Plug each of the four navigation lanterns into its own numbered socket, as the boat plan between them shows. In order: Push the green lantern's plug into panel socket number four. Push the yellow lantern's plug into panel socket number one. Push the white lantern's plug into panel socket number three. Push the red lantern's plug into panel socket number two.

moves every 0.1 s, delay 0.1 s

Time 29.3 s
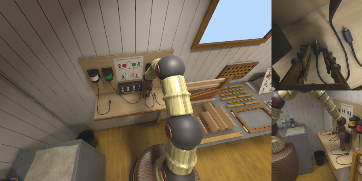C551 R523715409502600508597500475031e532570331

hold
hold
hold
hold
hold
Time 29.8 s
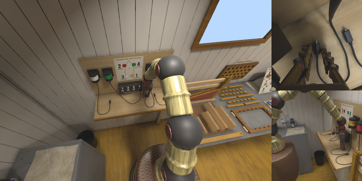C551 R523715409502600508597500475017e532570331

hold
hold
hold
hold
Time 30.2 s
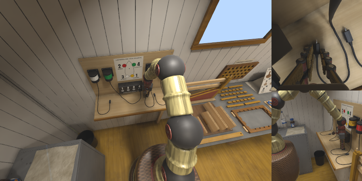C551 R523715409502600508597500475016e532570331

hold
hold
hold
R502488492
R503477485
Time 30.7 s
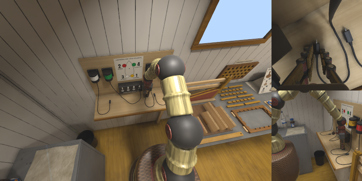C551 R523715409502600508597500475016e532568330

R503466481
R503461480
R501456486
R496455491499499499500
